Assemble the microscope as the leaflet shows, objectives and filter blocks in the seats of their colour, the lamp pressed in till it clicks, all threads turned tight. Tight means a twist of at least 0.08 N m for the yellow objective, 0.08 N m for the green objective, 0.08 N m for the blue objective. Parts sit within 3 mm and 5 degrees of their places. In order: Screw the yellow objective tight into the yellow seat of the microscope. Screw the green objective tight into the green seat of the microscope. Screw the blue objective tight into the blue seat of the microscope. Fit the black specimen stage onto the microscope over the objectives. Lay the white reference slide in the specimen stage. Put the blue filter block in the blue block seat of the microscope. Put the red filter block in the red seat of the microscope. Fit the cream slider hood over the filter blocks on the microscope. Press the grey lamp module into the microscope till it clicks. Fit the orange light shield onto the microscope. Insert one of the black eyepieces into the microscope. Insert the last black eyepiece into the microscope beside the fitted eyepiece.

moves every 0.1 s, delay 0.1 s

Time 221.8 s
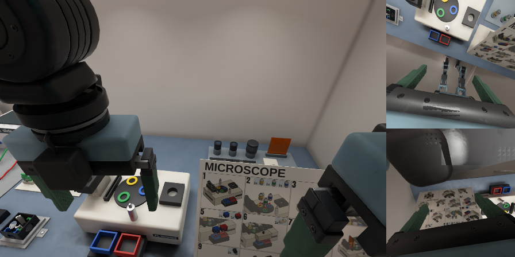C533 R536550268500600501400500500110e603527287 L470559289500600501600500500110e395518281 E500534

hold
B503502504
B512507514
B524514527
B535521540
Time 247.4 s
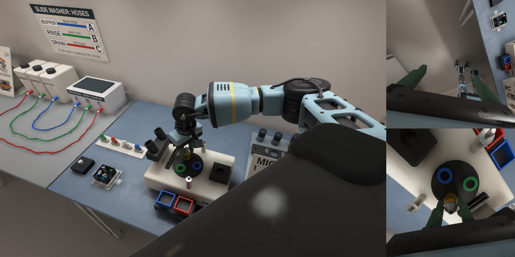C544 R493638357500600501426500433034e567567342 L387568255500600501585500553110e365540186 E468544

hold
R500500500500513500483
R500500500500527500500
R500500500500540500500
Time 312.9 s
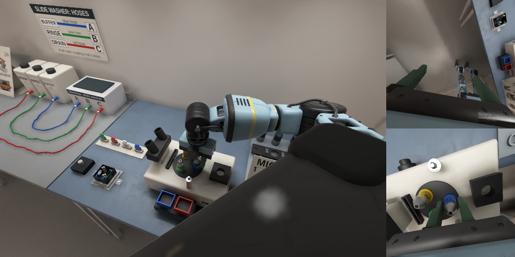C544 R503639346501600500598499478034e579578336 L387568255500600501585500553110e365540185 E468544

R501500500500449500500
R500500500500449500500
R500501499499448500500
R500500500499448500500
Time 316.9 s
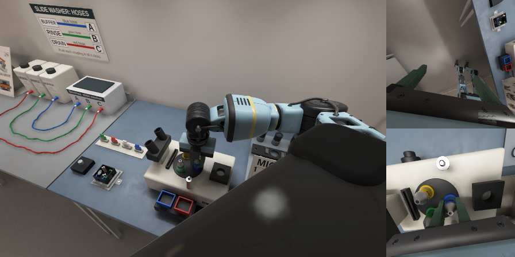C544 R503639346501600501590500457025e579578336 L387568254500600501585500553110e366540185 E468544

R501500500500552499500
R500500500500550499500e499504499
R500500500500543499500
R500500500500533499500
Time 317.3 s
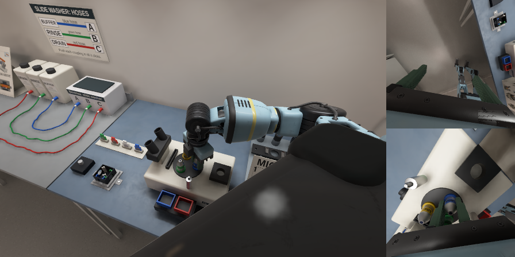C544 R503639346501600501540500408025e579581335 L387567254500600501585500553110e365540185 E468544

R500500500500518499500
R500500500500506500500
hold
hold
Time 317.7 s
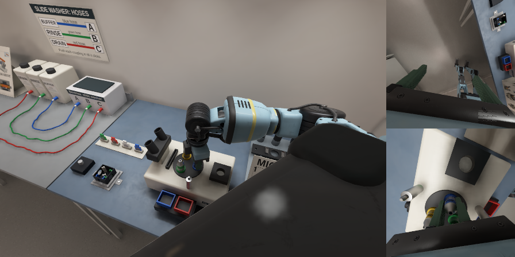C544 R503639346501600501524500403025e579581335 L387567254500600501585500553110e365540185 E468544

R500500500500487500510
R500500500500473500509
R500500500500461500500
R500500500499453500500
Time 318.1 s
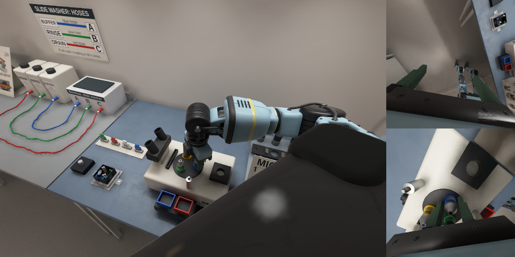C544 R503639346501600501556500417034e579580335 L387567254500600501585500553110e365540185 E468544

R500500500499450500500
R500500500500449500500e500491503
R501500500500449500500
R501500500500449500500
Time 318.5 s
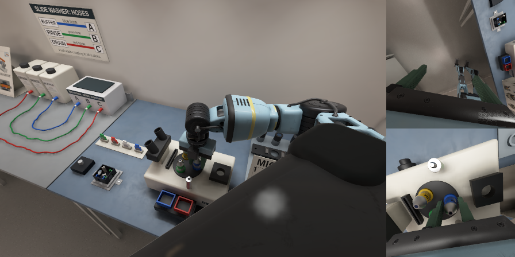C544 R503639346501600501595499470034e579578336 L387567255500600501585500553110e365540186 E468544

R500501500499449500500
R500500500499449500500
R500499500500449500500
R500500500500449500500
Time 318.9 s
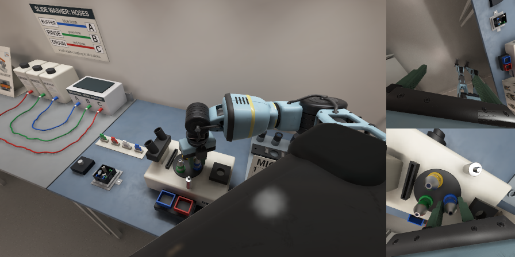C544 R503639346502600501585498552034e578575337 L387568255500600501585500553110e365540186 E468544

R500500500499449500500e500492503
R500500500499448500500
R500500500500448501500
R500500500499449501500
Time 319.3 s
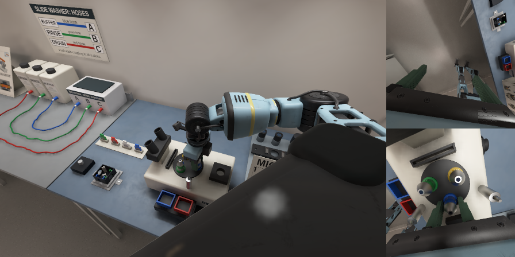C544 R503639346502600501534499594034e578573338 L387568255500600501585500553110e365540186 E468544

R500500500499449500500
R500500500500449500500
R500500500500449500500
R500500500499449500500e499492502
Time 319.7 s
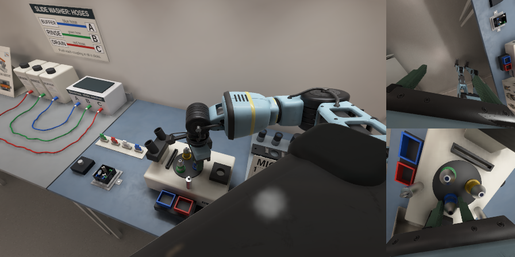C544 R503639346501600501451500587034e578571338 L387568255500600501585500553110e365540186 E468544

R500500500499449500500
R500500500500449500500
R500500499500448500500
R499499500499450500500
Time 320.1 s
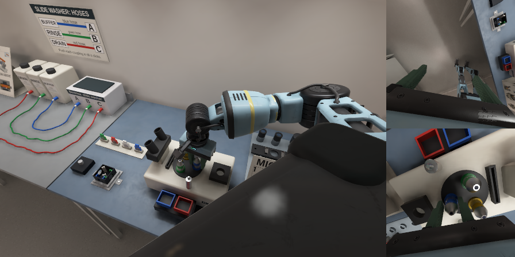C544 R503639346501600501404501529034e577569339 L387568255500600501585500553110e365540186 E468544

R500500500499458500500
R500501500500469500483
R500500500500494500500
R500499500500519500500
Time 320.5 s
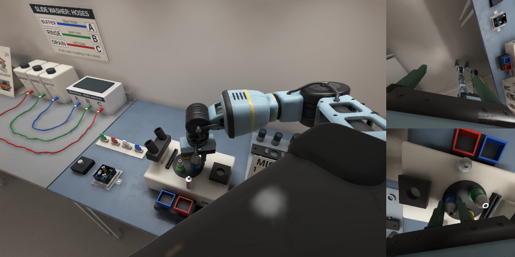C544 R503639346501600501401501485026e577568340 L387568255500600501585500553110e365540186 E468544

R501499500500537500500e501500500
R501499500500547500500
R501499500500552500500
R501499500501552499500
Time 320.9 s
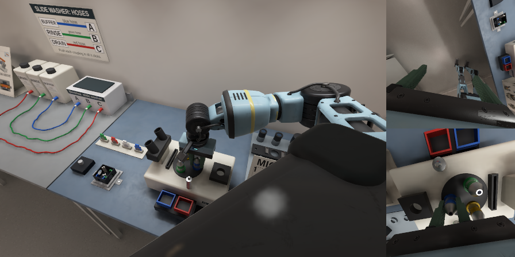C544 R503639346501600500413501549025e578569339 L387568255500600501585500553110e366540185 E468544

R501499500501552499500
R501499500501552499500
R501499500500552499500
R501499500500552500500e501502499
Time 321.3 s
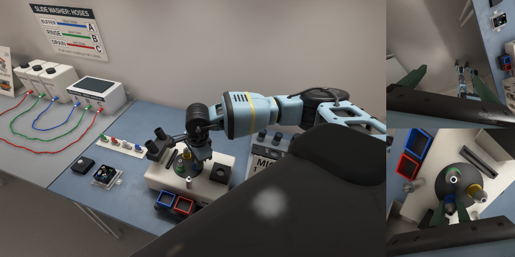C544 R503639346501600500472500596025e578572338 L387568255500600501585500553110e366540185 E468544

R501499500501552499500
R501499500500551499500
R501499500500551500500
R501499500501552500500
